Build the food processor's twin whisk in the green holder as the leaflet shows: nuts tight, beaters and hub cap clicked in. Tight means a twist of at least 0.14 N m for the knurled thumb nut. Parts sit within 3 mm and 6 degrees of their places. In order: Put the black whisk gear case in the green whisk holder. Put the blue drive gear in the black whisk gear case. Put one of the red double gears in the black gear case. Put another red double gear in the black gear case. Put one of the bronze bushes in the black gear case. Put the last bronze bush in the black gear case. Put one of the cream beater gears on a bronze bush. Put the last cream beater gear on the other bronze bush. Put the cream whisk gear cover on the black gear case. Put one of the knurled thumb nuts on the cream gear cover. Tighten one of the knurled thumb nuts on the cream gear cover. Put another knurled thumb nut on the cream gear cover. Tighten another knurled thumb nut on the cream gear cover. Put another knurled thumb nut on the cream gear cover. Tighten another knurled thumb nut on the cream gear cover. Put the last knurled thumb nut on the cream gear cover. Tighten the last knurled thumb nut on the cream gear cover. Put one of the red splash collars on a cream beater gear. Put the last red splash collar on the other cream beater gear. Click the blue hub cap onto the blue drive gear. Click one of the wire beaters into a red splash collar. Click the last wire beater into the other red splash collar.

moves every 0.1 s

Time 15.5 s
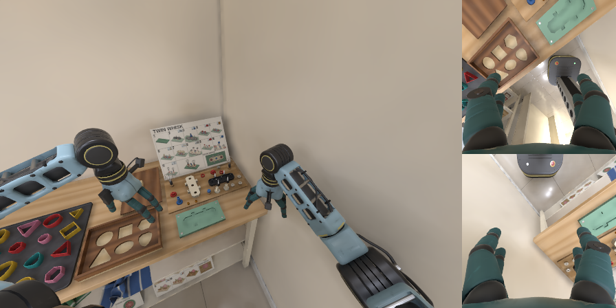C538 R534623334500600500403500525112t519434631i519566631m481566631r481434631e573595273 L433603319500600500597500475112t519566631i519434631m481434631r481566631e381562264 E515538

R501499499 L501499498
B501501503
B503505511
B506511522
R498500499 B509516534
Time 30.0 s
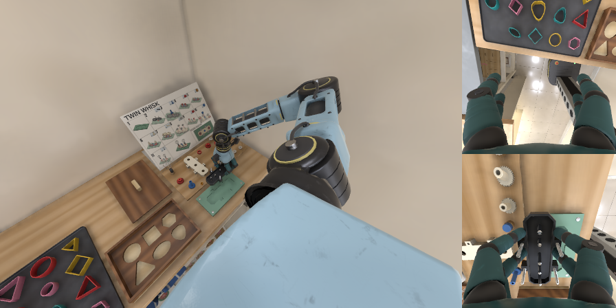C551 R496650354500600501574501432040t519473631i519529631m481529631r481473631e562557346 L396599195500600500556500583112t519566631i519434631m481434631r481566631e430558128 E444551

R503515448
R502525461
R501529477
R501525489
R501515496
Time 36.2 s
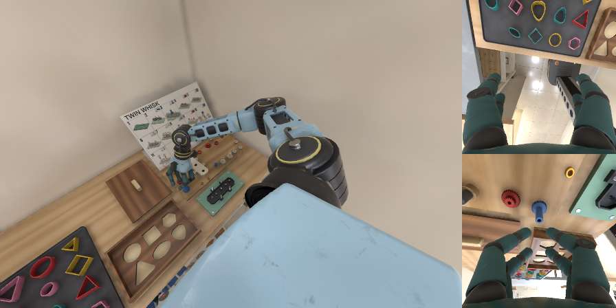C551 R450648335478591464586500449023t519480631i519519631m481519630r481481630e534573349 L396599195500600500556500583112t519566631i519434631m481434631r481566631e430558128 E444551

Rm500502501
hold
R501501500
R501505500
R501511499
R501517499499500500500
R501519499
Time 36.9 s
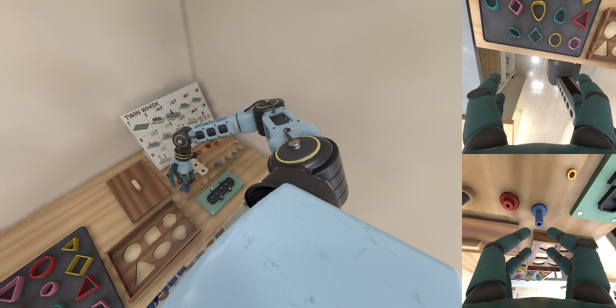C551 R450651335479591464586500449024t519480631i519520631m481520631r481480631e533574349 L396599195500600500556500583112t519566631i519434631m481434631r481566631e430558128 E444551

R501517499
R501513500
R501507500
hold
hold
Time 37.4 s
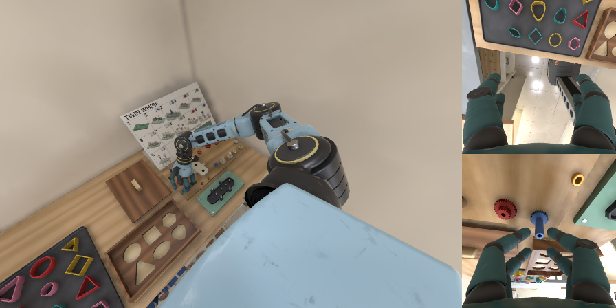C551 R450657335479590463586500449024t519480631i519520631m481520631r481480631e532577348 L396599195500600500556500583112t519566631i519434631m481434631r481566631e430558128 E444551

R501500499
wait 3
Rt500505500i500496500m500495500r500504500
hold
Rt500505500i500496500m500495500r500504500
Rt500505500i500496500m500495500r500504500
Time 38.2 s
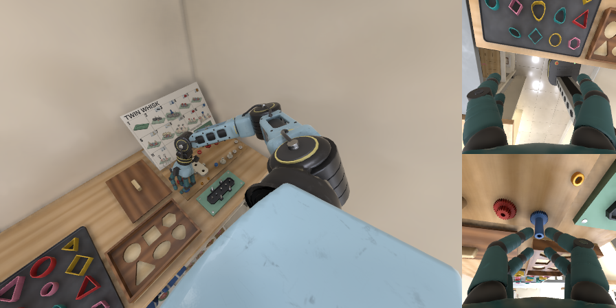C551 R450657334479590463586500449015t519485631i519516631m481515631r481484631e532577348 L396599195500600500556500583112t519566631i519434631m481434631r481566631e430558128 E444551

Rt500505500i500496500m500495500r500504500
Rt500505500i500496500m500495500r500504500
Rt500499500i500501500m500495500r500504500
Rt500499500m500495500r500504501
Rm500495500r500504501
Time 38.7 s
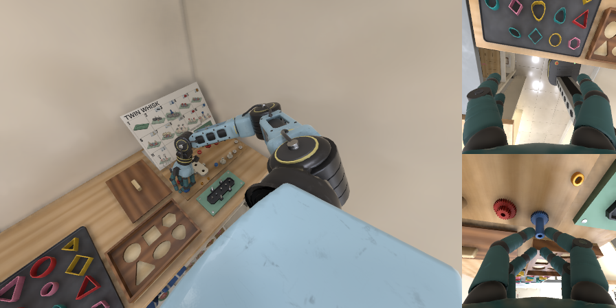C551 R450657334479590463586500449013t519487632i519516631m481508631r481490631e532577348 L396599195500600500556500583112t519566631i519434631m481434631r481566631e430558128 E444551

Rm500495500r500505500
Rr500506500
Rt500505499i500495499m500496498r500505498
Rt500508497i500489496m500491495r500509495
Rt500501500i500499500m500497499r500503499
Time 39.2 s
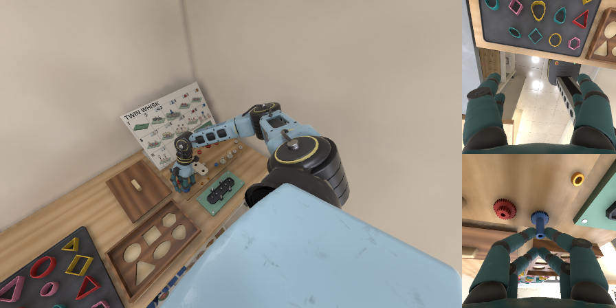C551 R450657334479590463586500449009t519489631i519515631m481505631r481493631e532577348 L396599195500600500556500583112t519566631i519434631m481434631r481566631e430558128 E444551

Rt500503498i500495498m500493497r500507497
Rt500506497i500490496m500488495r500512495
Rt500508496i500487495m500486493r500515493
Rm500486493
hold
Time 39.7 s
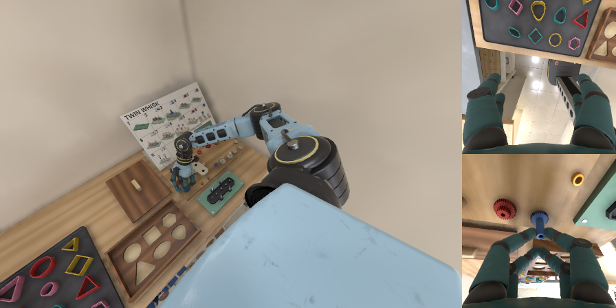C551 R450657334479590463586500449008t519490630i519515631m481505631r481494631e532577348 L396599195500600500556500583112t519566631i519434631m481434631r481566631e430558128 E444551

Ri500487495
Rt500506498
hold
hold
R501491500
R503482500
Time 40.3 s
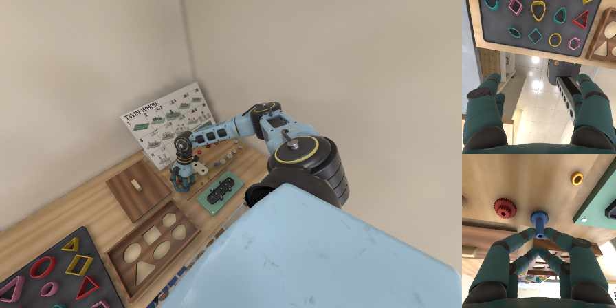C551 R450655334478590463586500449008t519490630i519514631m481505631r481494631e532576348 L396599195500600500556500583112t519566631i519434631m481434631r481566631e431558128 E444551

R510468499500498500500
R521460499500496500500
R540464498500494500500
R558475497499492499500
R571488497499491499500
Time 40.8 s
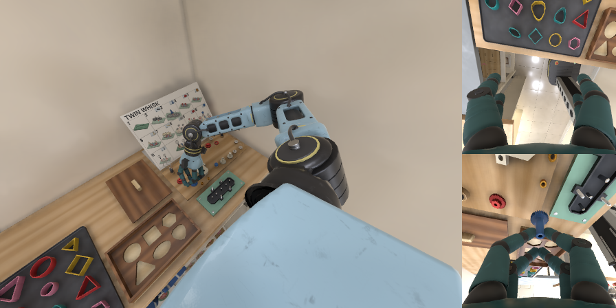C551 R462643334480591463589500454008t519490630i519514631m481505631r481494631e545568350 L396599195500600500556500583112t519566631i519434631m481434631r481566631e431558128 E444551

R575496497499491499500
R570504497499491499500
R561510497499492499500
R542517498499494499500
R523520499
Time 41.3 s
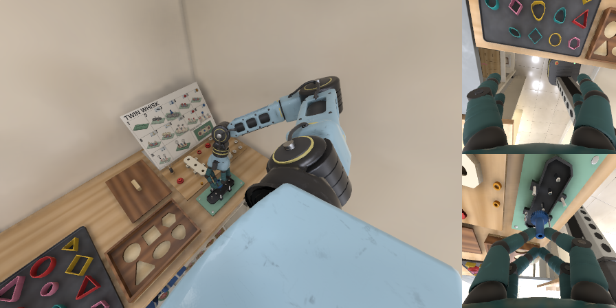C551 R489646333486591460594500466008t519490630i519514631m481505631r481494631e563557346 L396599195500600500556500583112t519566631i519434631m481434631r481566631e430558129 E444551

R509516499
hold
hold
hold
hold
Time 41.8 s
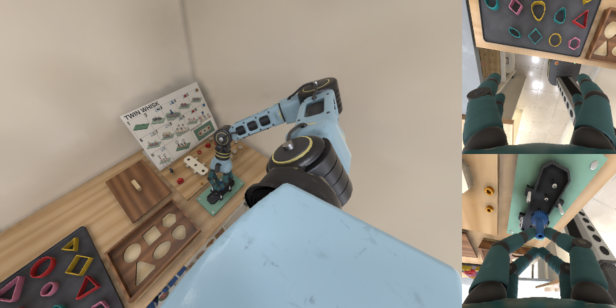C551 R491649333486591460594499466008t519490630i519514631m481505631r481494631e563558345 L396599195500600500556500583112t519566631i519434631m481434631r481566631e430558128 E444551

hold
hold
R500501500
R499502500499500501500
R500504500
R500504500
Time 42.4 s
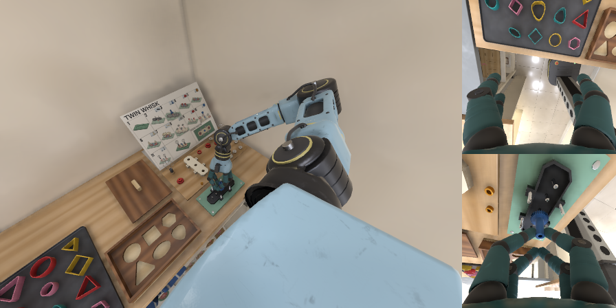C551 R491649333486590459594499466008t519490630i519514631m481505631r481494631e562559346 L396599195500600500556500583112t519566631i519434631m481434631r481566631e430558128 E444551

R501504499
R501504499
R501506499
R500508500
R500510500
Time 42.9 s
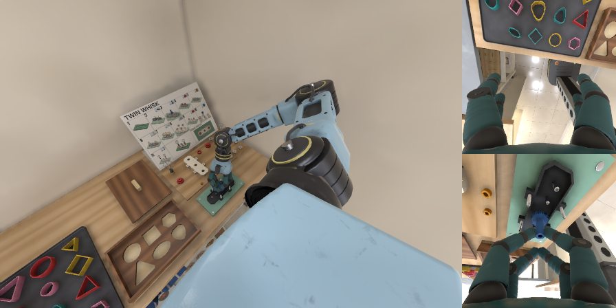C551 R491652333486590459594499466008t519490630i519514631m481505631r481494631e561560346 L396599195500600500556500583112t519566631i519434631m481434631r481566631e430558128 E444551

R501511500
R501510499
R501507499
R501504499
hold
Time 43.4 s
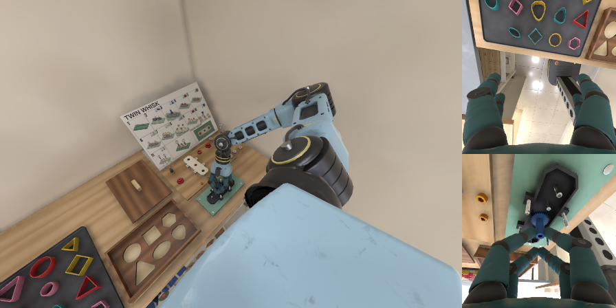C551 R490656333486590459594499466008t519490630i519514631m481505631r481494631e560562346 L396599195500600500556500583112t519566631i519434631m481434631r481566631e430558128 E444551

hold
hold
Rt500505498i500490496m500490495r500511495
R501500500500499500500t500502500i500497499m500496499r500504499
Rt500499500i500501500m500501500r500499500
R500498500500500500500t500497500i500503500m500503500r500497500
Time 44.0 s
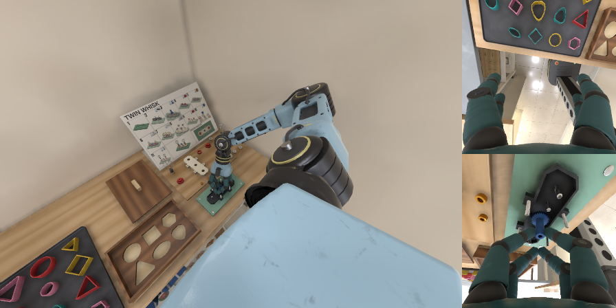C551 R491656333486590459594499467011t519488631i519515631m481506632r481492632e560562346 L396599195500600500556500583112t519566631i519434631m481434631r481566631e430558128 E444551

R500490500t500495500i500505500m500505500r500495500
R499482500500502500500t500490500i500510500m500514500r500488500
R493479501501509500500t500493500i500507500
R484483503502519499500i500501500m500509499r500492499
R470490506503533498500
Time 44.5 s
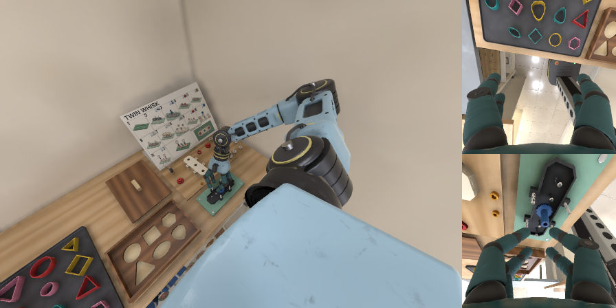C551 R488650334483591461591499458028t519479631i519523631m481519632r481481632e562559346 L396599195500600500556500583112t519566631i519434631m481434631r481566631e430558128 E444551

R459496508504545497500
R451498511505552496500m500501500
R448499512505556495500e474513508
R448499513504557495500e467517508
R449499515503557494500
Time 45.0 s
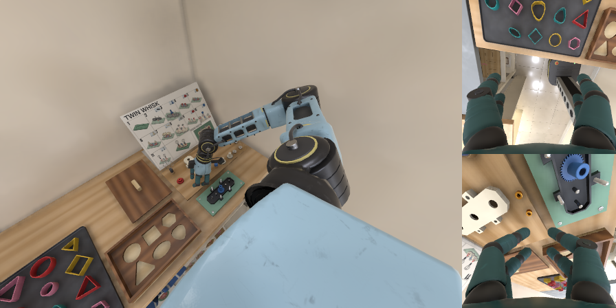C551 R465649340470595489530498404026t519479631i519521631m481521631r481479631e553564348 L396599195500600500556500583112t519566631i519434631m481434631r481566631e430558128 E444551

R450499515502557494500
R451500516502557494500
R454501515501555494500
R460502514500550494500
R472507510499537496500
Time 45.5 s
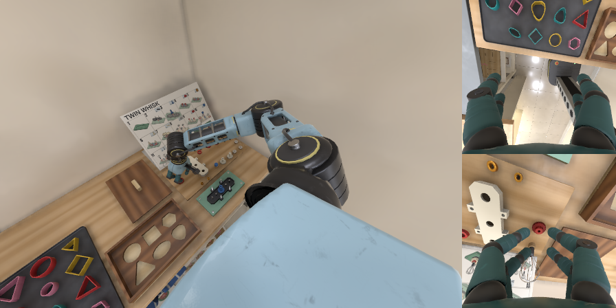C551 R446650347480597510452499412026t519479631i519521631m481521631r481479631e533575348 L396599195500600500556500583112t519566631i519434631m481434631r481566631e431558128 E444551

R485512506500524498500
R495511502500512499500
hold
hold
hold
R501500500
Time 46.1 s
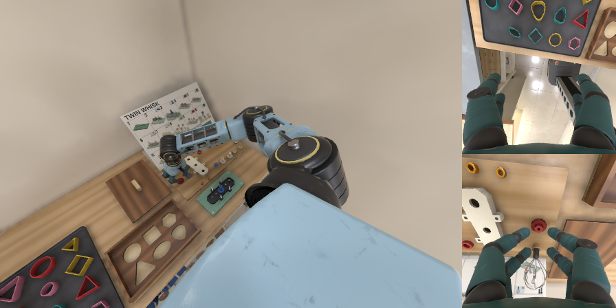C551 R443653348483598513439500421026t519479631i519521631m481521631r481479631e526578347 L396599195500600500556500583112t519566631i519434631m481434631r481566631e430558128 E444551

hold
R499504501
R498508503
R495513505
R494516506
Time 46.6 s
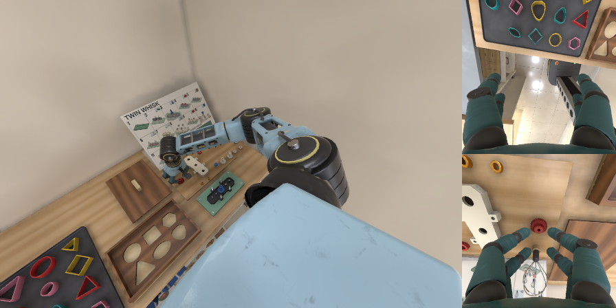C551 R442657349483598512439500421026t519479631i519521631m481521631r481479631e525579346 L396599195500600500556500583112t519566631i519434631m481434631r481566631e430558128 E444551

R493516506
R494515505
R496511503
R499509502
hold
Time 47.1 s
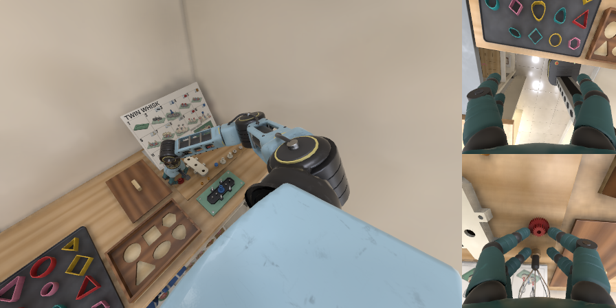C551 R440662351483598513439500421026t519479631i519521631m481521631r481479631e521582344 L396599195500600500556500583112t519566631i519434631m481434631r481566631e431558128 E444551

hold
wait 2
Rt500505500i500496500m500495500r500504500
hold
Rt500505500i500496500m500495500r500504500
Rt500505500i500496500m500495500r500504500
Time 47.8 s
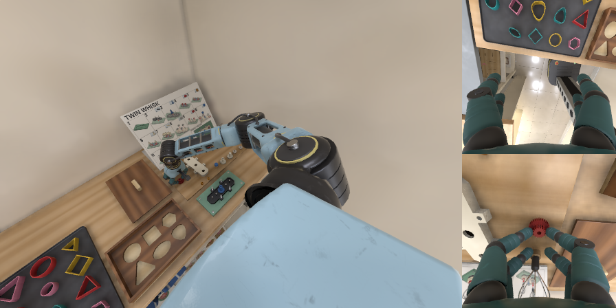C551 R440663351483598513439500421017t519484631i519517631m481516631r481483631e521582344 L396599195500600500556500583112t519566631i519434631m481434631r481566631e431558128 E444551

Rt500505500i500496500m500495500r500504500
Rt500501500i500498500m500495500r500504500
Rt500499500i500501500m500495500r500504500
Rm500495500r500504500
Rm500495500r500504500
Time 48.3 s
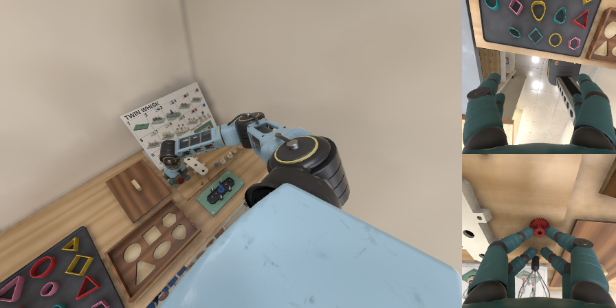C551 R440663351483598513439500421016t519485631i519517631m481509631r481488631e521582344 L396599195500600500556500583112t519566631i519434631m481434631r481566631e431558128 E444551

Rm500495500r500504500
Rr500504500
Rr500504500
Rt500501500i500499500r500501500
Rt500507498i500489497m500490495r500509496
Rt500511496i500484494m500484492r500514493
Rt500508497i500488496m500488494r500511495
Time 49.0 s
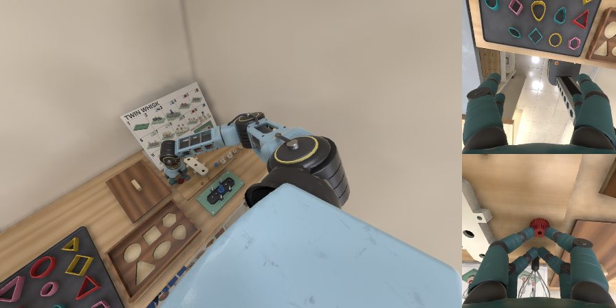C551 R440663351483598513439500421013t519487631i519516631m481504631r481493631e521582344 L396599195500600500556500583112t519566631i519434631m481434631r481566631e431558128 E444551

Rt500508497r500511495
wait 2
R503493499
R505485497i500488495m500488494r500512494
R510475492500497500500e512486509
R518468487500493500500t500509496i500486494m500486493r500513493
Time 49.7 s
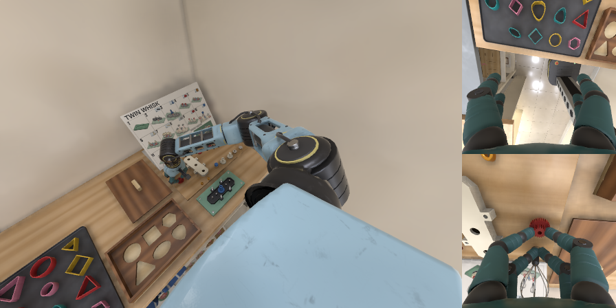C551 R441658350483598513439500420013t519487631i519516631m481504631r481493631e523580345 L396599195500600500556500583112t519566631i519434631m481434631r481566631e431558128 E444551

R531466480500485500500t500511495i500484493m500484491r500516492
R544468475500478499500t500513495i500481492m500481490r500518491
R555478473500474499500t500514494i500479490m500479488r500520489
R562488473499472499500t500515493i500476489m500477486r500522487
R566496473499471499500t500517492i500475487m500476485r500524486
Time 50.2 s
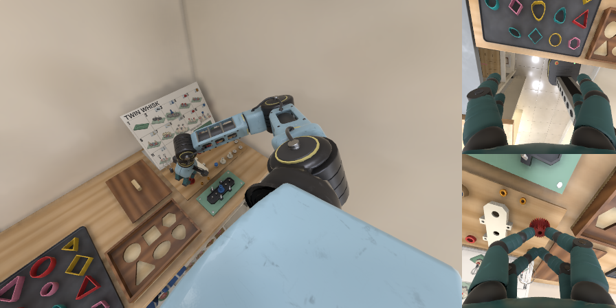C551 R459647340480598508466501406012t519487631i519516631m481503631r481493631e542570349 L396599195500600500556500583112t519566631i519434631m481434631r481566631e430558128 E444551

R566501474499471499500
R559510476499473499500
R547519481499477499500
R530524488499485500500
R515523494
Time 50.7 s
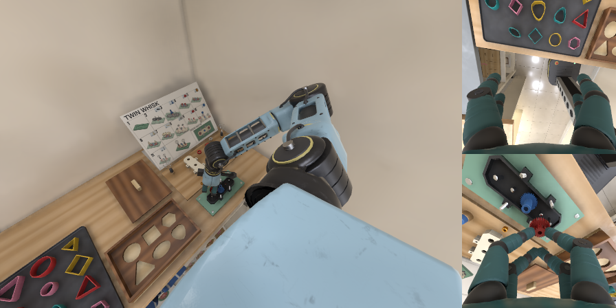C551 R481652331479598500502500400012t519487631i519516631m481503631r481493631e559562347 L396599195500600500556500583112t519566631i519434631m481434631r481566631e430558129 E444551

R506516498t499512495i500482492m500483490r500517491
Rt499507497i500488495m500489494r500511495
hold
Ri500488496
Rt500508497
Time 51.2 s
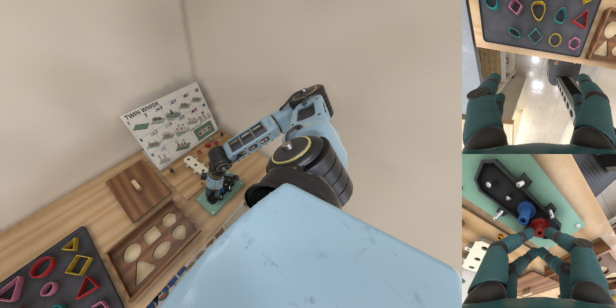C551 R483656330479598499504500400012t518487631i519515631m481504631r481493631e559563346 L396599195500600500556500583112t519566631i519434631m481434631r481566631e430558128 E444551

hold
R500501499
R500503499501499500500
R501504499
R501504500
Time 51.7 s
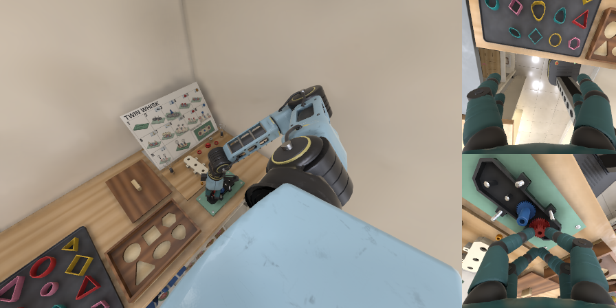C551 R483657330479598499505501400012t518487631i519516631m481504631r481493631e558564346 L396599195500600500556500583112t519566631i519434631m481434631r481566631e430558128 E444551

R501504500
R501504500
R501507499
R501509499
R501510499
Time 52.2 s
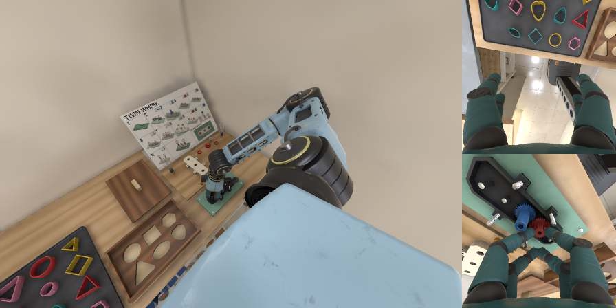C551 R483660330479598500505501400012t518487631i519516631m481504631r481493631e558565346 L396599195500600500556500583112t519566631i519434631m481434631r481566631e430558128 E444551

R501508500
R501505500
hold
hold
hold
Rt500504499i500494498m500494498r500506498
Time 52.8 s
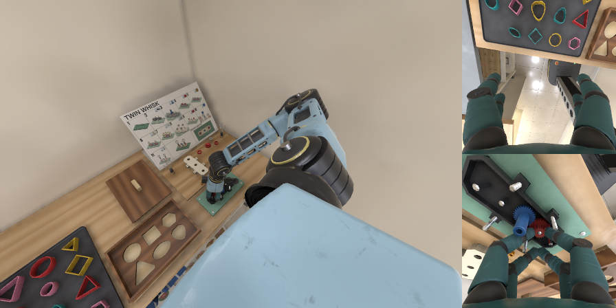C551 R483662330479598500505501400012t518487631i519516631m481504631r481493631e557566347 L396599195500600500556500583112t519566631i519434631m481434631r481566631e430558129 E444551

Rt501500500i500499500m500499500r500499500
Rt500498500i500502500m500502500r500498500
R501498500t500496500i500505500m500504500r500496500
R501492499t500493500i500507500m500512500r500491500
R501483500500501500500t500495500i500505500m500513500r500491500
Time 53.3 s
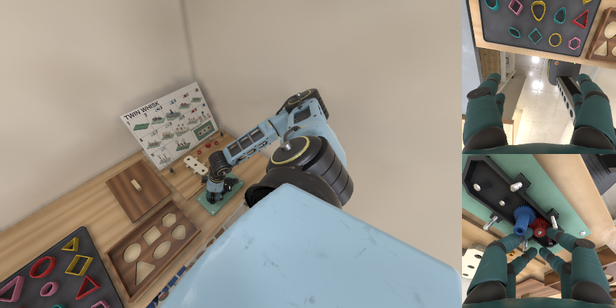C551 R483661330479598500505501400021t519482631i519520631m481509631r481488631e557566346 L396599195500600500556500583112t519566631i519434631m481434631r481566631e430558128 E444551

R500471503500502500500t500499500i500499500
R498465511500505500500
R494472531500512501500
R491485551500519501500
R488495566500525502500
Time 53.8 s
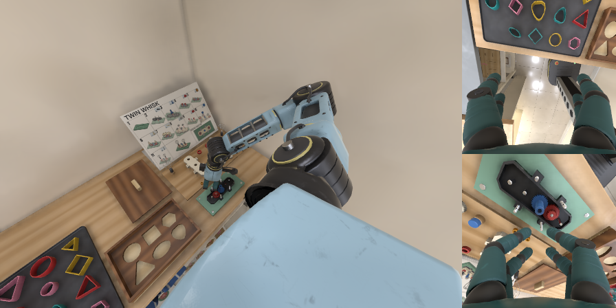C551 R481650340478598502492501400022t519481631i519519631m481519631r481481631e560561347 L396599195500600500556500583112t519566631i519434631m481434631r481566631e430558129 E444551

R487498572500527502500
R487499574501528502500
R487498574501528502500e481506506
R488498573502528502500
R487498573502528502500
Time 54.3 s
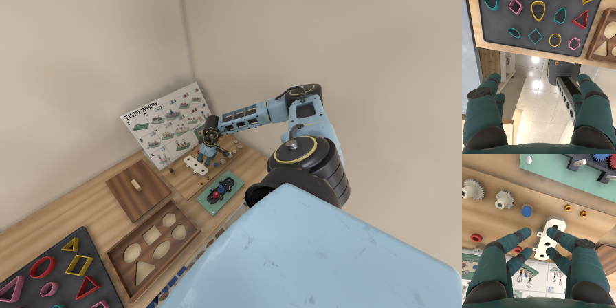C551 R475650371479597511453500412021t519481631i519519631m481519631r481481631e554563348 L396599195500600500556500583112t519566631i519434631m481434631r481566631e430558128 E444551

R488499573502528502500
R488499572502528501500
R489499568503527501500
R490500561503524501500
R494507544503518501500
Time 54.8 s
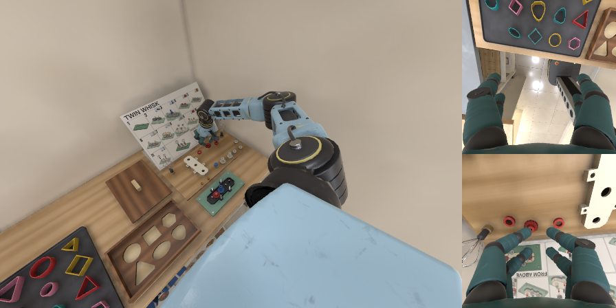C551 R470650402483597520422499437021t519481631i519519631m481519631r481481631e538570350 L396599195500600500556500583112t519566631i519434631m481434631r481566631e430558128 E444551

R497513526503512500500
R499512511502507500500
hold
hold
hold
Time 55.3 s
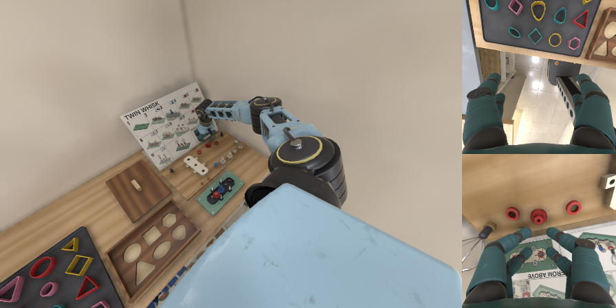C551 R469653409486596523416500446021t519481631i519519631m481519631r481481631e531573349 L396599195500600500556500583112t519566631i519434631m481434631r481566631e431558128 E444551

hold
R501505500t500498500i500502500m500501500r500498500
R501512500
R501518500
R501520500
